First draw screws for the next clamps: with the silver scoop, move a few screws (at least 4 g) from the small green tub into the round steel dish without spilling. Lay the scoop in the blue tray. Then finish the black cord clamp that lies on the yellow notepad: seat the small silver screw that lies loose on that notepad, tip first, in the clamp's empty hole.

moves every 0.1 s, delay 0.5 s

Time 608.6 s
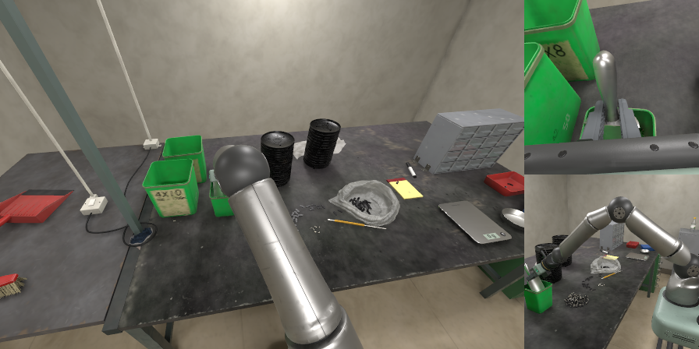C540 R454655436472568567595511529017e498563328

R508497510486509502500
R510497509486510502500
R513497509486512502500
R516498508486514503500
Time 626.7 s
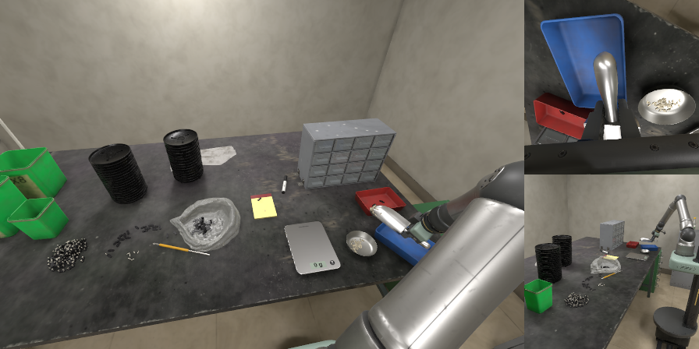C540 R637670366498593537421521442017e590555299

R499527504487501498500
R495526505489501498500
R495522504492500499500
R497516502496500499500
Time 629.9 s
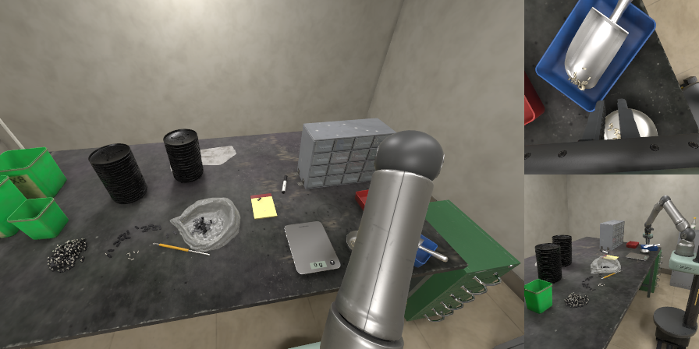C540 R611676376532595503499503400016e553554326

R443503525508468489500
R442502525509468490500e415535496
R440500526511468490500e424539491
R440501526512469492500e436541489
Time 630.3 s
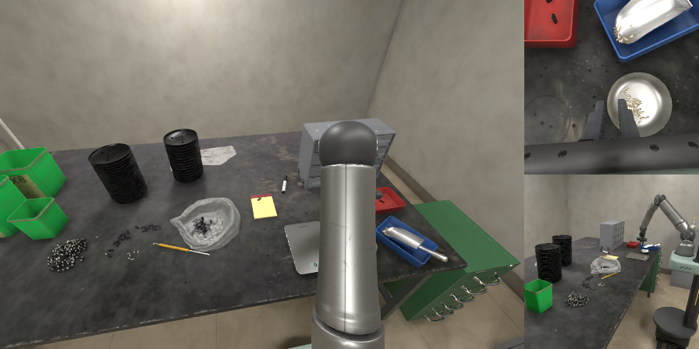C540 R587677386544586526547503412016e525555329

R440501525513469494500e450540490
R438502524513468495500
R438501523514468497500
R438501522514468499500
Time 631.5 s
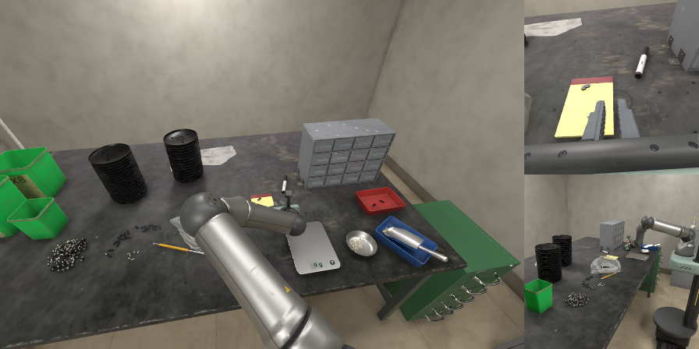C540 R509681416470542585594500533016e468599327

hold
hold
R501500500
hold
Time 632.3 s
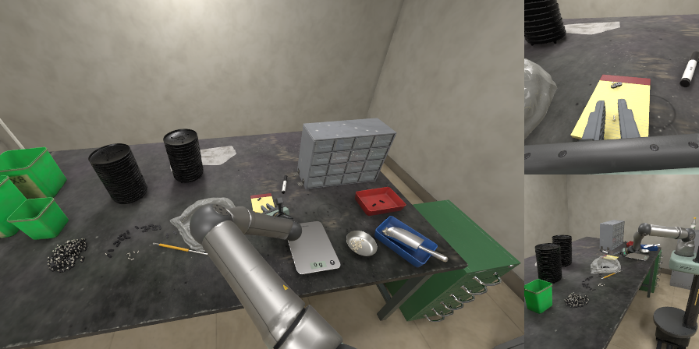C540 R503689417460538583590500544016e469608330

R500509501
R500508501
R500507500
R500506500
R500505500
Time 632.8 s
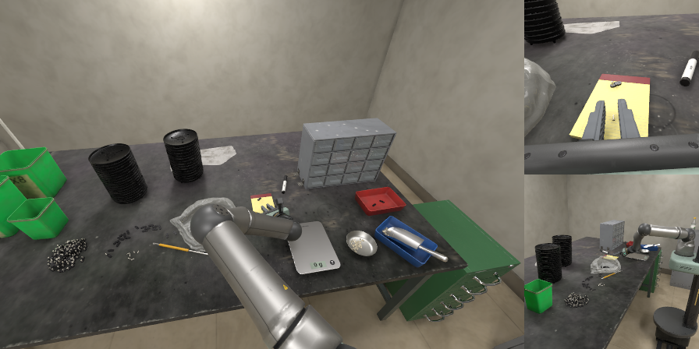C540 R503690418460538583590500544016e469610330

R500503500
hold
R500503500500500500500
hold
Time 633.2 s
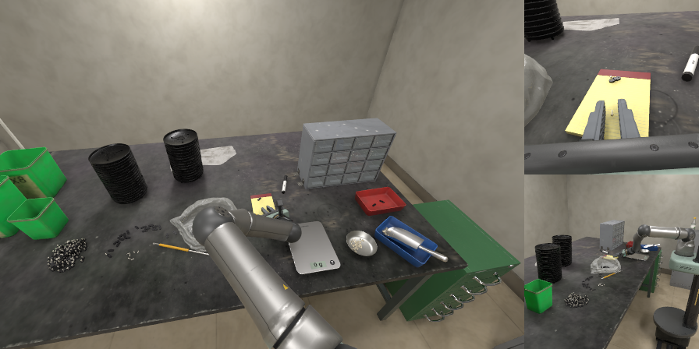C540 R503694418460538583590500544016e470612331

hold
R500503499499500500484
hold
R500503500
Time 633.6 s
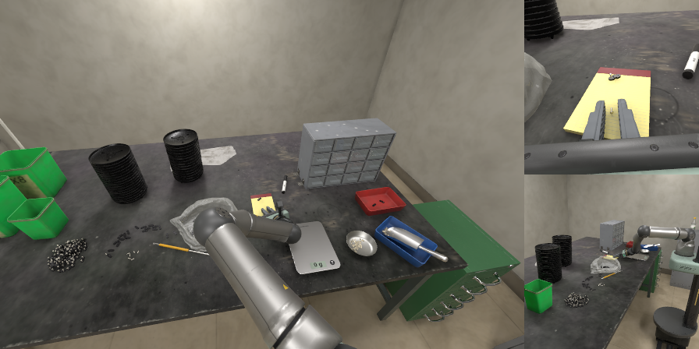C540 R503694418460537584590500544016e470613331

hold
hold
hold
R500500500
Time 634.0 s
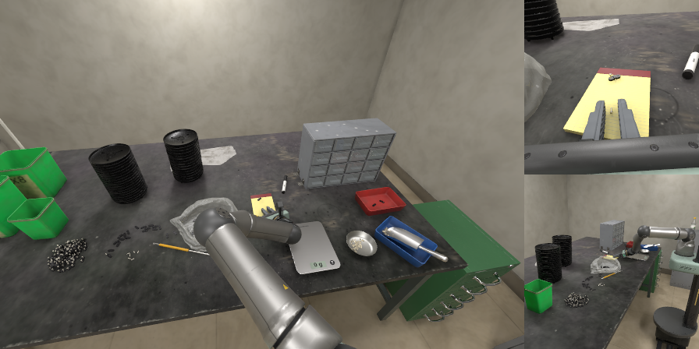C540 R503694418459536584590500544003e470613331

R500496500
R500489501499501499500
R500485502497503499500
R501486504493509498500
R502488508488515497500
R503493511482522496500
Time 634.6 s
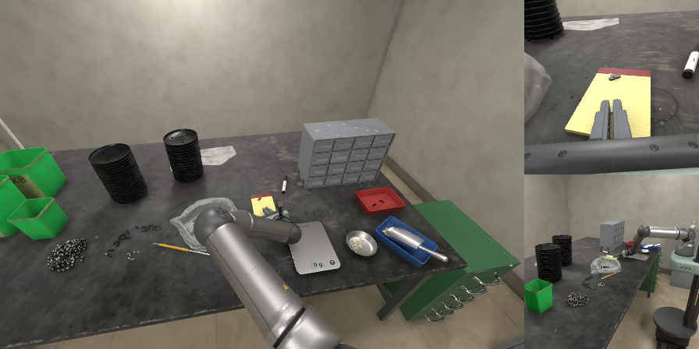C540 R503693418460537584590500543004e470612331

R504499511478526496500
R502500509479525498500
R503500508483521500500
R503502506484519500500
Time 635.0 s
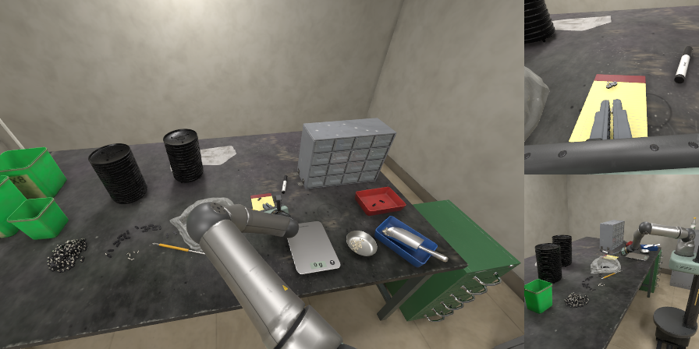C540 R503687420471547584595502531004e467601327

R502502505485518501500
R502499507487516502500
R501497507488515503500e568484525
R500497505487515504500e552497520
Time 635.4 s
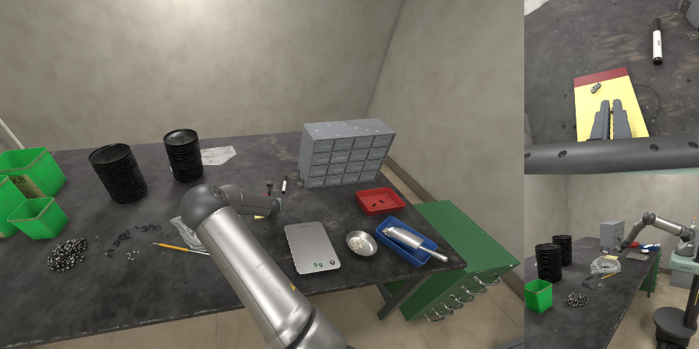C540 R505688425504573568600503491004e474583325

R498501503486516506500
R497502506483523509500
R496501508479529513500
R494500509479532518500
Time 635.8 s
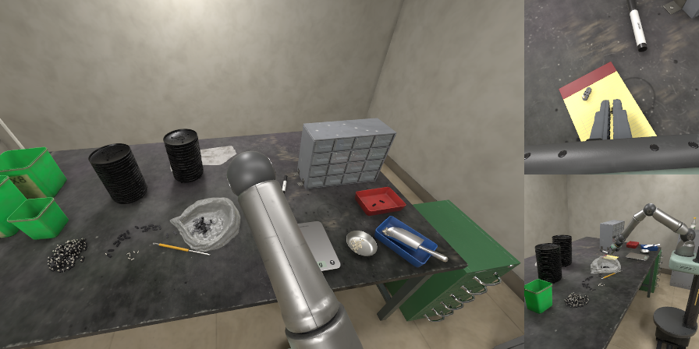C540 R505687428515584553595502469004e501571336

R493498511481533521500
R492498512484531521500
R493499512487528520500
R494501510491522516500
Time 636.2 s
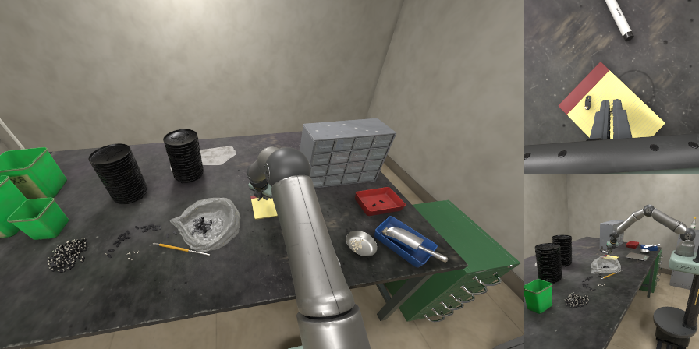C540 R504687430516596523578502438004e517580345

R496505508494516512500
R497507504497509507500
R499508502499504503500
R499506501
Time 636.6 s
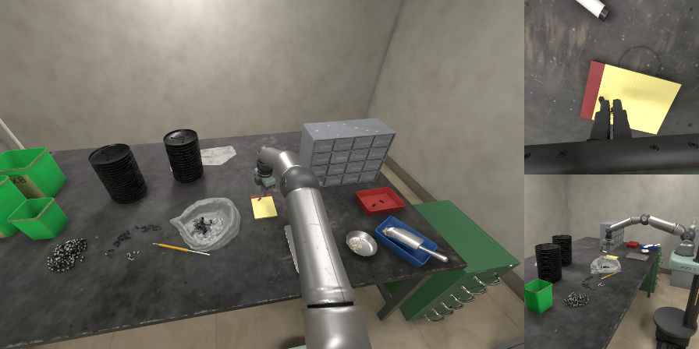C540 R501686436486599495536501407004e526601353

R500506500
hold
hold
hold
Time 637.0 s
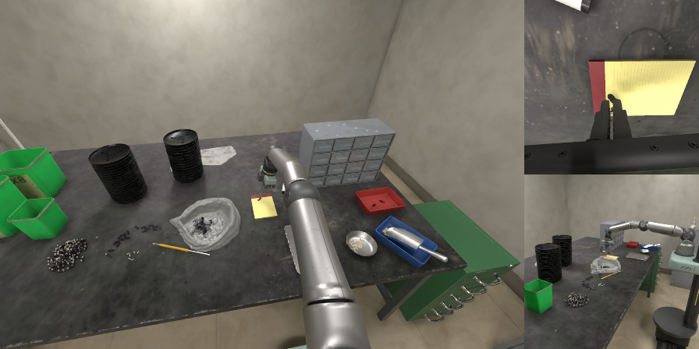C540 R500689437476597494525500403004e527612354

R500501501
hold
R499503500
R500504500
R500505500
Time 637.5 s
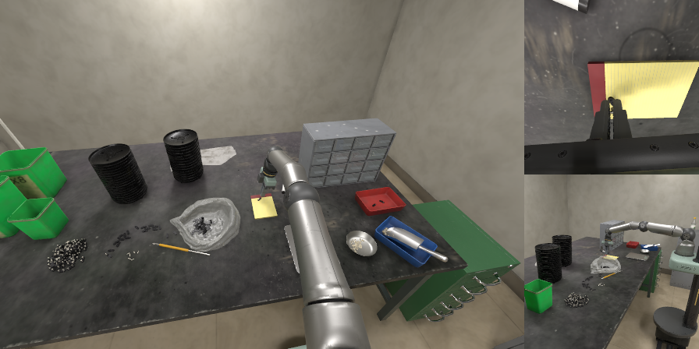C540 R500690437476597494525500403004e527612354

R500504500
R500504500
R500504501
R500503501
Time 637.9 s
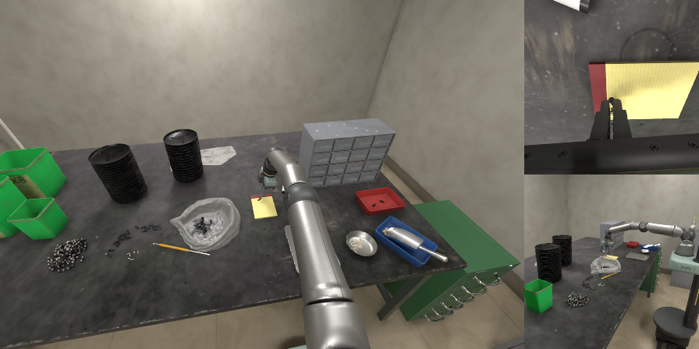C540 R500691438476597494525500403004e527614354

R500502500
hold
hold
hold
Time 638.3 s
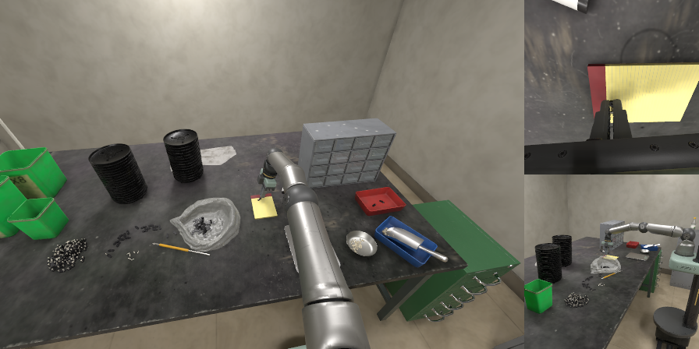C540 R500693438476597494525500403004e527616354

hold
R500501500
hold
R500501500
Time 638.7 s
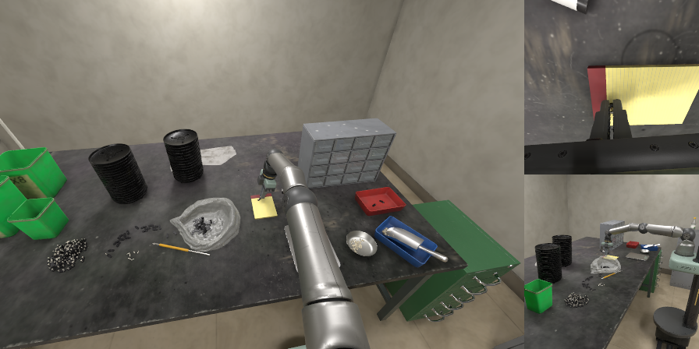C540 R500694438476597494525500403004e527616354

R500501500
R500502500
hold
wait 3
R500499500
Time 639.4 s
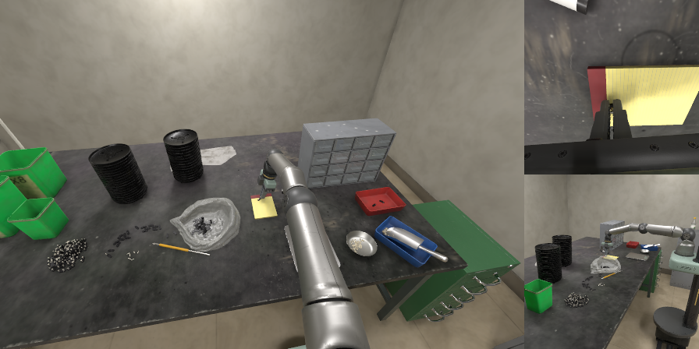C540 R500695438476597494525500403004e527617354

R500497500
R500494500
R500490499
R500486500
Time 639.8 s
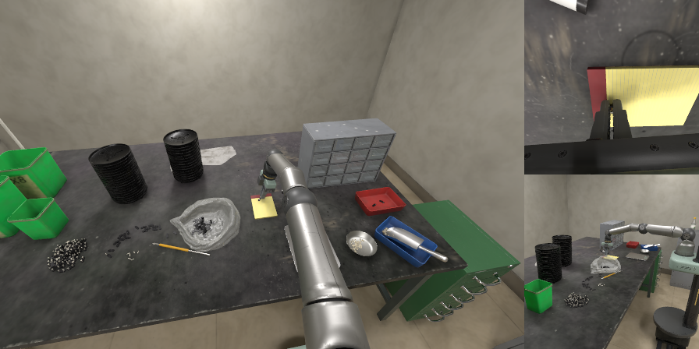C540 R500695438476597494525500403004e527617354

R500484500
R500487500
R500491500
R500496500
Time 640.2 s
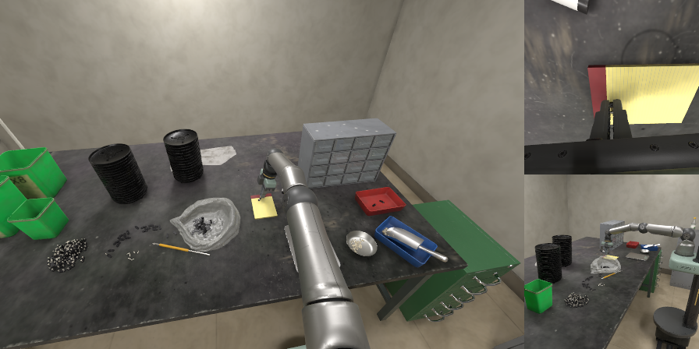C540 R500692438476597494525500403004e527614354

hold
hold
hold
R500503500
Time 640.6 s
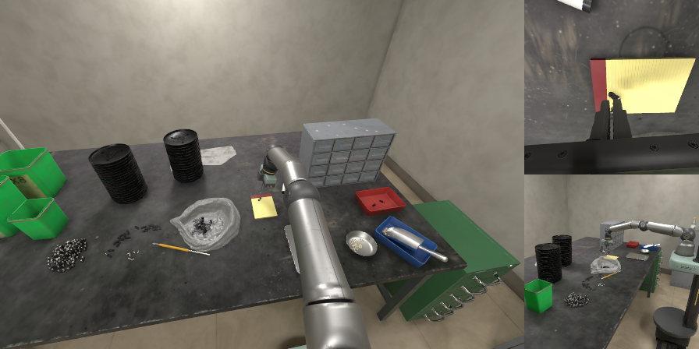C540 R500686438476597494525500403004e527611354

R500507500
R500512500
R500515500
R500513500
R500508500
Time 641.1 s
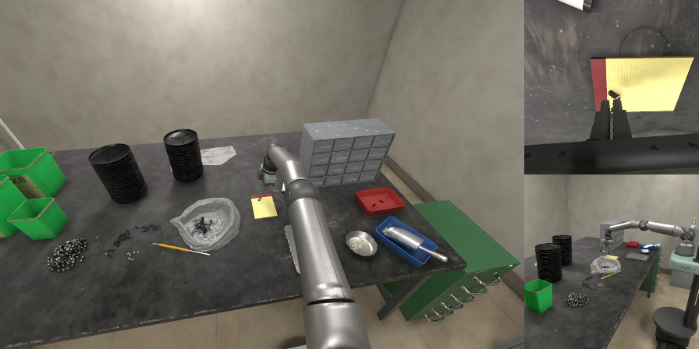C540 R500687438476597494525500403004e527611354

R500505500
R500504500
R500503500
hold
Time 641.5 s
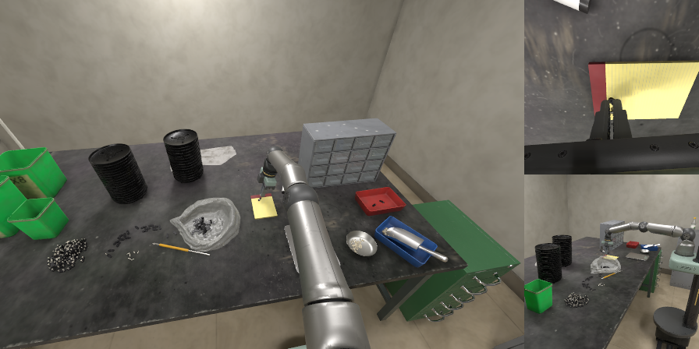C540 R500692438476597493525500403004e527615354

hold
hold
R500500501
hold
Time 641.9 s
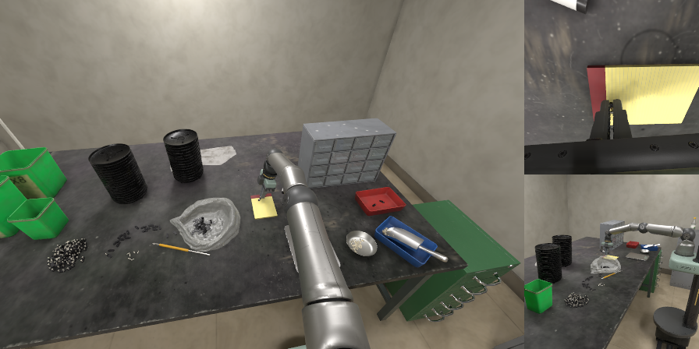C540 R500694438476597494525500403004e527616354

R499501500
hold
R500501500
hold
R500501500
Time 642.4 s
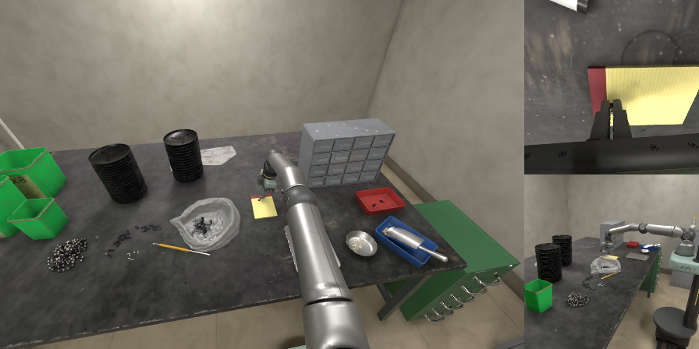C540 R500694438476597494525500403004e527617354

hold
hold
hold
R500500500500500500510
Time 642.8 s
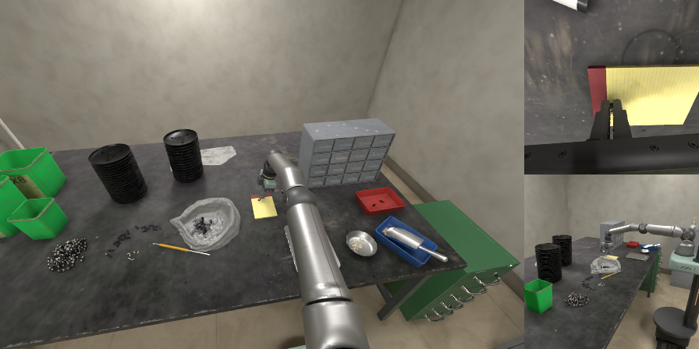C540 R500694438476597494525500403004e526617354

R500500500500500500508
hold
hold
hold
hold
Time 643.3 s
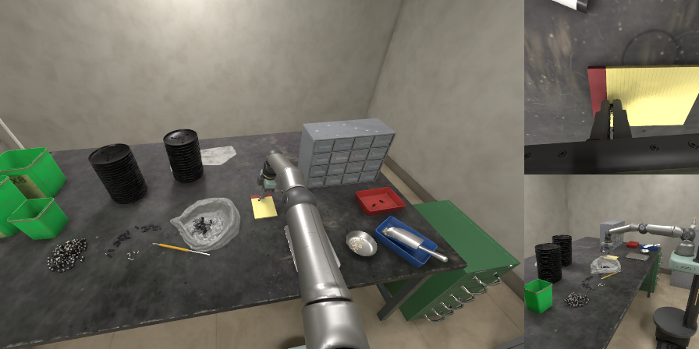C540 R500694438476597494525500403008e526617354

R500498500
R500496500
R500493500
R500491500500503500506
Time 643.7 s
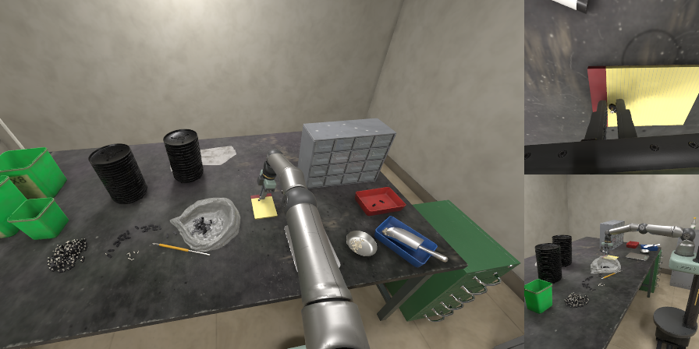C540 R500694438476597494525500403012e526617354

R500491499500510499500
R499493499500518498500
R498495500500527497500
R498498499500536496500
R498499498499540495500
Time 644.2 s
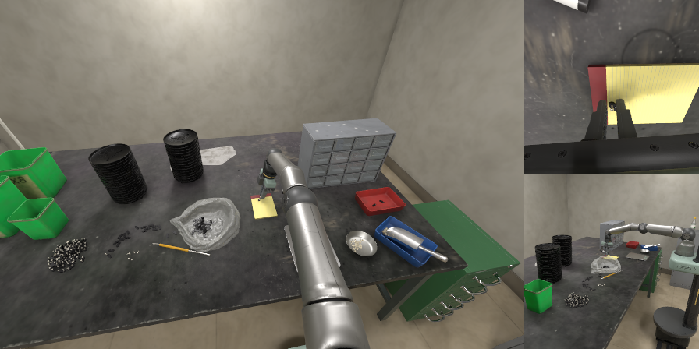C540 R499692438476597494524500403012e527614354

R498500498498542495500
R498500498498542496500
R498500497497542497500
R498500497497543497500
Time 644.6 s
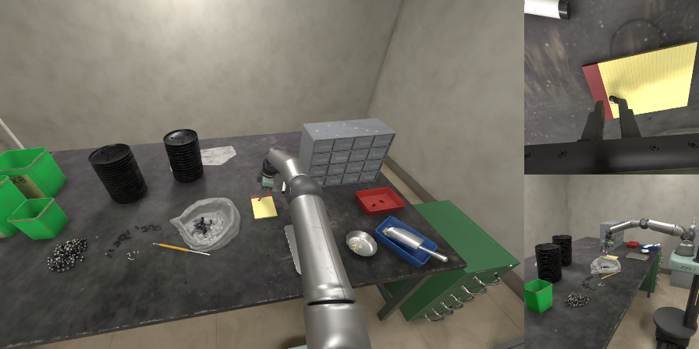C540 R499690438479598501491500400018e527600352

R498501497496543497500
R498499496496542498500
R497500496495542499500
R497500495495542500500
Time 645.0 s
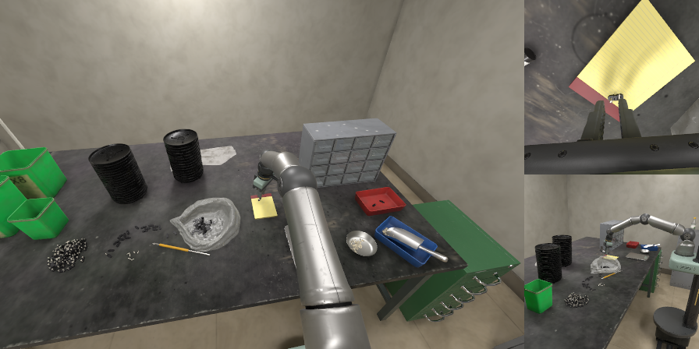C540 R498689437489599509433500425018e519594350

R497501495496541500500
R497501496497535500500
R497503497497528501500
R499504498498518501500
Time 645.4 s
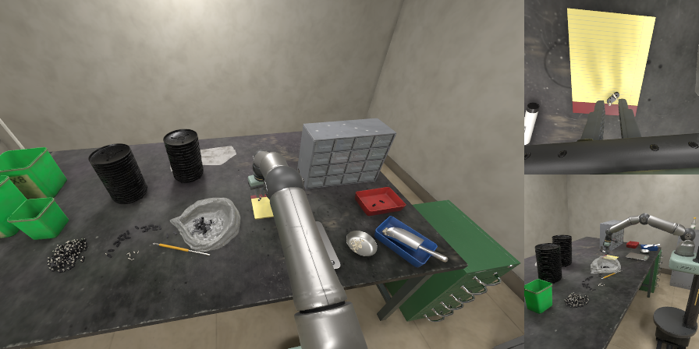C540 R497689435498600508402500481018e511595349

R499503500499509500500
R499502500499504500500
hold
hold
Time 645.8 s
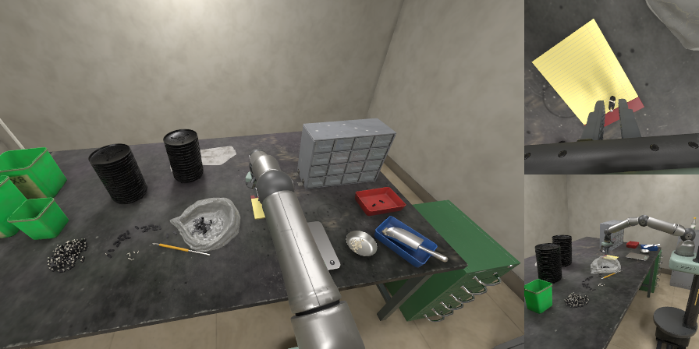C540 R496690433501600502407500538018e508599349

hold
R500501500502501502497
R500501500503502504500
R500502500504503507500
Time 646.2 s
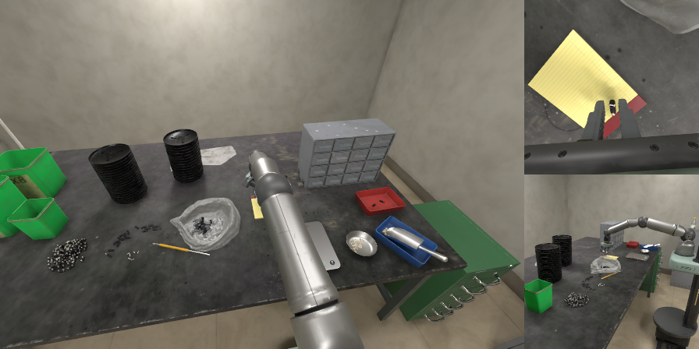C540 R495691433500600500413500550018e507600349

R499504500506505509500
R500505500506505509500
R500504500505504507500
R500504501503503505500
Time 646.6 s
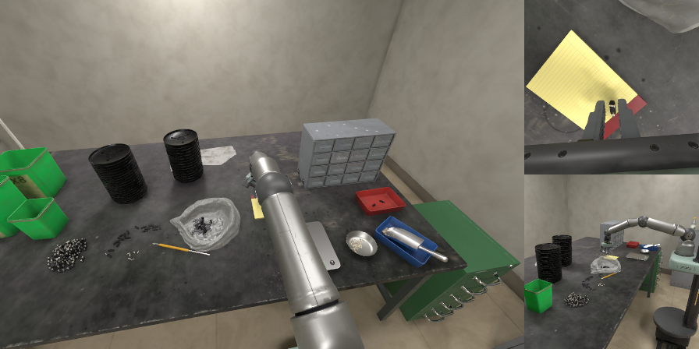C540 R495692433496600503415495552015e508598349

R500504500
R500504500501500501500
R500504500
R500503500
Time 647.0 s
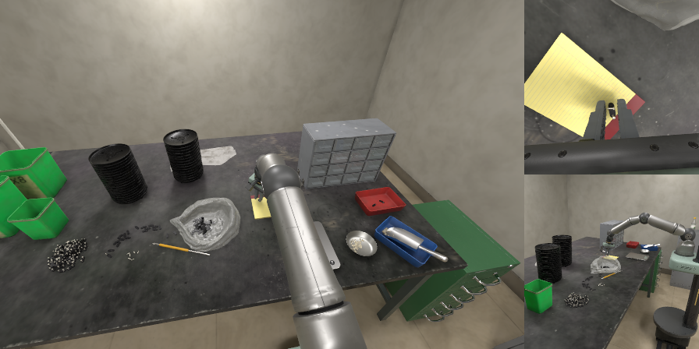C540 R495694433484598511420481557015e512591348

hold
hold
hold
R500501500500500500497
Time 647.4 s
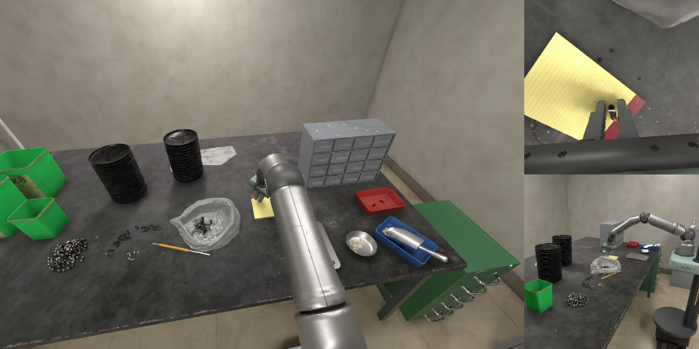C540 R495695433483598513420479557015e514591349

hold
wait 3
R500500500500500500497
hold
hold
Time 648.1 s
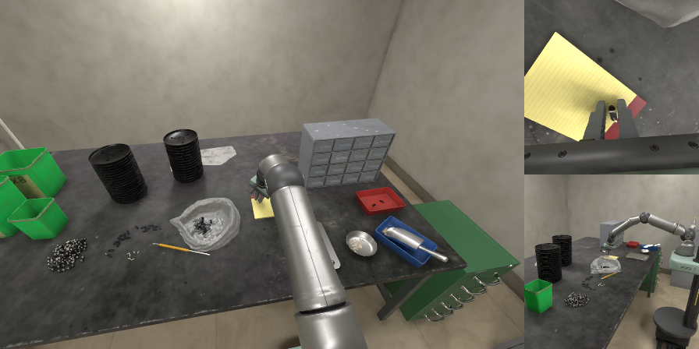C540 R495696433483598513420479557012e514591349

R500499500
R500497500
R500493499
R500490498500498500500
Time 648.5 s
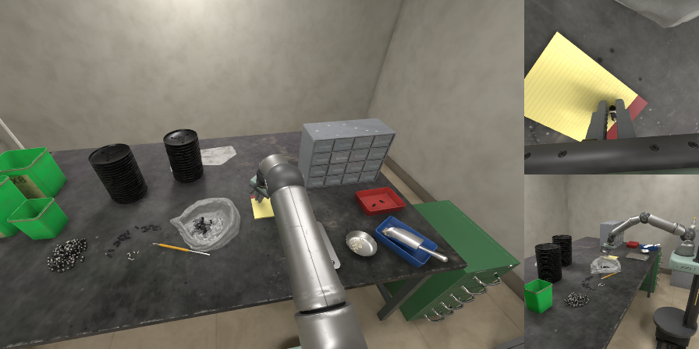C540 R495696433483598513420479557010e514591349

R500488497500491499500
R501489495499482498500
R503494492498471497500
R506498491499462497500
R506501490499458497500
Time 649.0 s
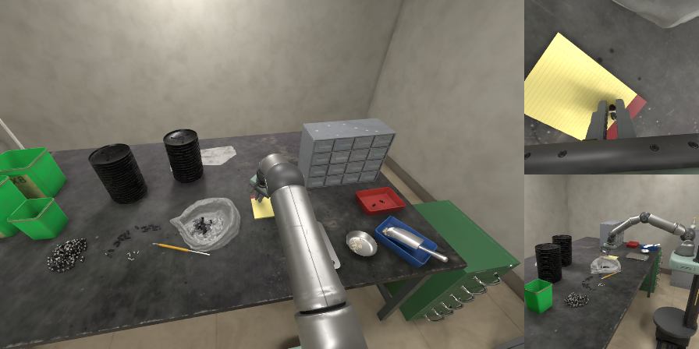C540 R495694433483598513420479556010e514589348

R506501490500456496500
R506501490500455496500
R507500490501456496500
R507501491502456497500
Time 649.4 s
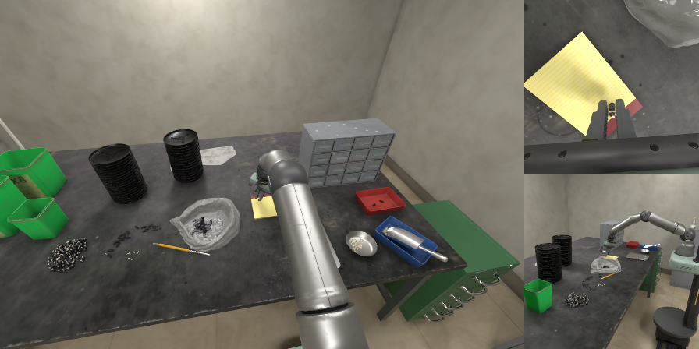C540 R496690430483598505405482526010e517589348

R506501491502456497500
R507501492503456497500
R507501493503456498500
R507501492503456498500
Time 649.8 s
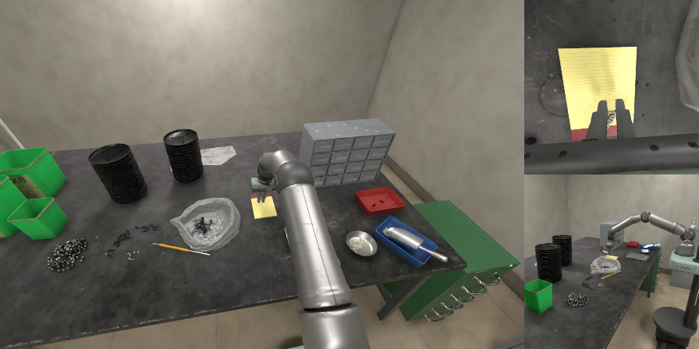C540 R499690425490599495412489453010e520590349

R506501493504456499500
R505503493503462500500
R503506495502471500500
R502509497502483500500
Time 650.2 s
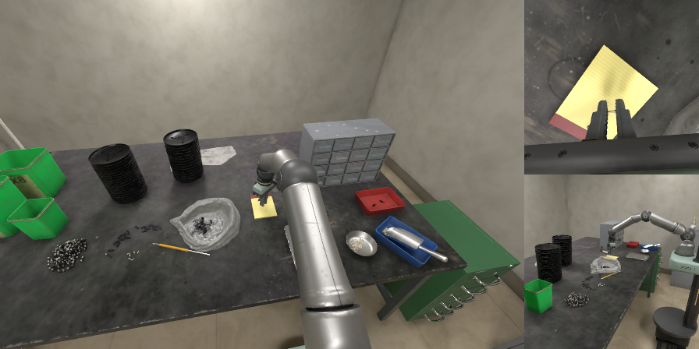C540 R503691421497600495461494408010e523587348

R501510498501492500500
R500509500
R500506501
R500503500
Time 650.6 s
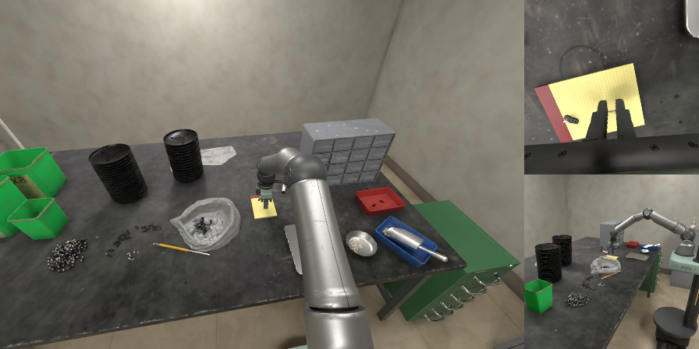C540 R505692419500600499518499402010e527583347

R500502500
hold
R500501500
hold
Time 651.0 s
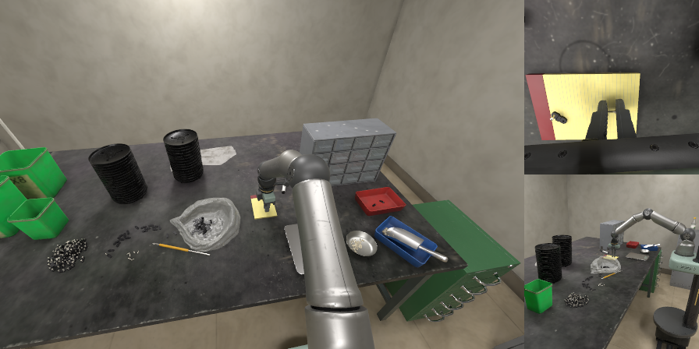C540 R505696418500600500525500403010e527585348

hold
R500501500500500500505
hold
hold
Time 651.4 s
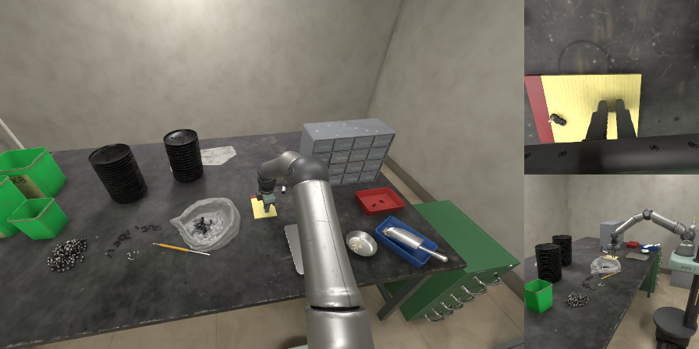C540 R505696418500600500524500403010e527585348

hold
R500499500
R500496500
R500492500500499499500
R501488500501497498500
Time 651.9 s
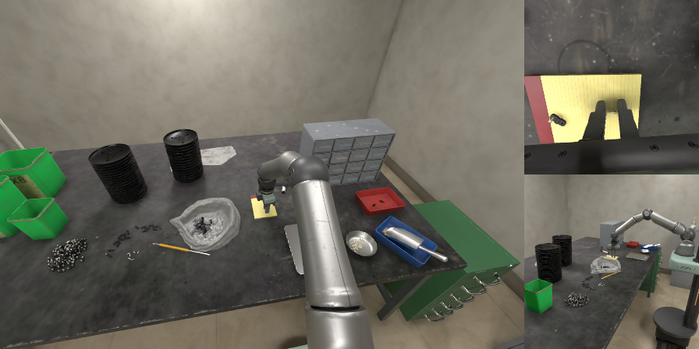C540 R505696418500600500524500403015e527585348

R501487500503492495500
R502488499505486490500
R503491499507479486500
R504494499509474482500e468482486
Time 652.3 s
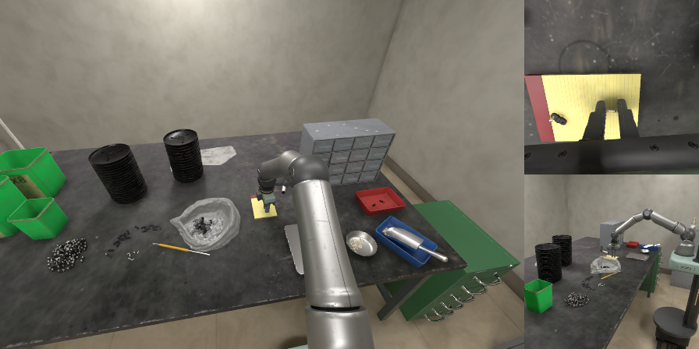C540 R505694418501600500526500403015e527584348

R504496500513472481500
R501495500516470482500
R502495500515473486500
R500496501512480490500
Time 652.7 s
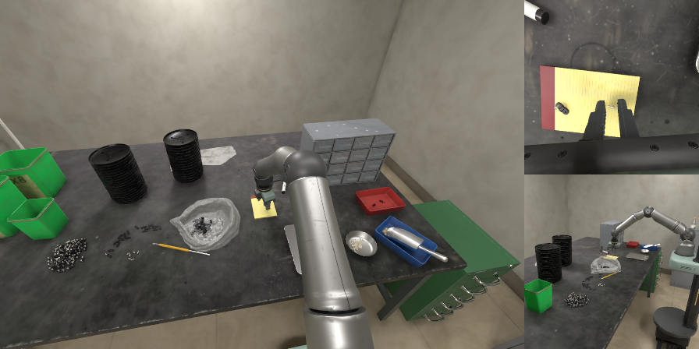C540 R506689418516598511549502413015e522578344

R500498501510485493500
R499498501509486494500
R500500500509487495500
R500500499508489496500
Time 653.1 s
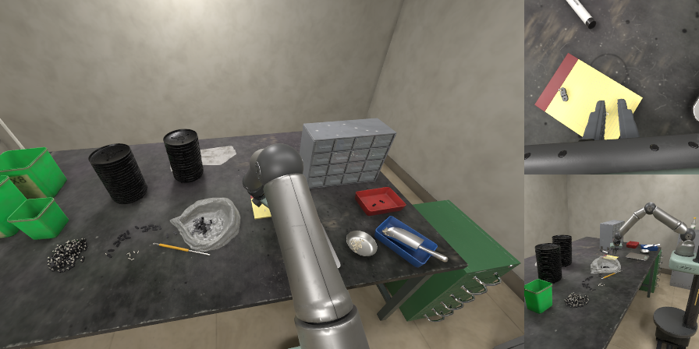C540 R507688418528588539579502438015e505569336

R498497500507490497500
R499494502508490497500
R498495502508490497500e460545475
R498496502508490498500e475537483
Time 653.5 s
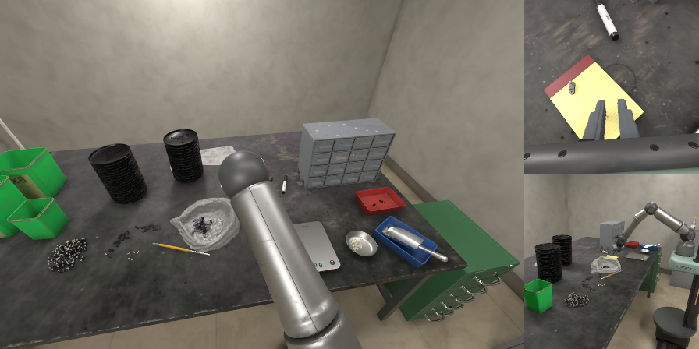C540 R507688418524578558591502460015e483573326

R500497502509489498500e480538486
R497497500514482498500e480552485
R495495500519476498500
R496495500520476499500
